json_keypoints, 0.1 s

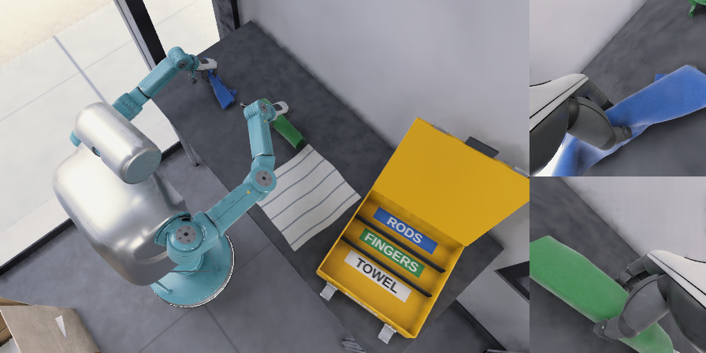R 663 -7 57, 6 0 -100, 99 -9 6, 49, tips 15 6 124, 21 70 126, 4 71 125. L 603 352 46, 0 0 -100, -100 10 0, 0, tips 15 -34 123, 17 -49 124, 4 -45 124. Base. Camera 118 -579 1339, 24 31 -92, 73 -69 -4
{"right": {"points": [656.8, -6.5, 176.7, 629.0, -3.9, 54.9, 697.9, -10.0, 58.8], "thumb": [14.6, 6.2, 124.3], "index": [21.5, 70.5, 125.6], "middle": [3.8, 70.5, 124.8]}, "left": {"points": [603.7, 351.8, 166.3, 593.3, 352.6, 46.3, 613.2, 350.7, 46.3], "thumb": [14.6, -34.0, 123.5], "index": [17.2, -48.6, 124.4], "middle": [4.3, -44.8, 123.8]}, "base": [0.0, 0.0, 0.000]}

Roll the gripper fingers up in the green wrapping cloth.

{"right": {"points": [676.2, -8.2, 161.4, 656.0, -6.1, 40.0, 710.4, -11.0, 43.2], "thumb": [16.6, 29.3, 122.2], "index": [20.4, 56.6, 121.7], "middle": [4.1, 64.4, 122.8]}, "left": {"points": [603.5, 352.0, 166.9, 593.1, 352.7, 47.0, 613.0, 350.8, 46.9], "thumb": [16.4, -50.2, 118.2], "index": [19.8, -35.2, 118.5], "middle": [4.6, -42.3, 121.7]}, "base": [0.2, -0.1, 0.000]}
